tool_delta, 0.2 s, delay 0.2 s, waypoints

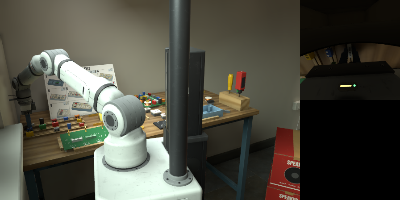R -652 520 1223, 0 100 0, -43 0 90, 14. Base. Camera 544, -1 31 95, 100 2 0

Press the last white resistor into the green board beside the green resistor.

R500500473501500501486 B501500500
